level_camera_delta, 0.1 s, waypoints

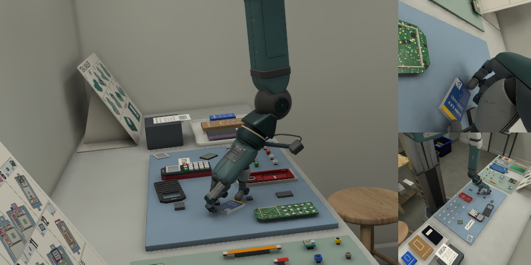R 15 435 994, -20 96 21, -74 -1 -67, 35, tips 15 12 111, 15 81 112, 6 44 74. Camera 1249, -2 26 96, 100 9 0

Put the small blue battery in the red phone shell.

R500504500500500500499t500500500i500501501m500500500
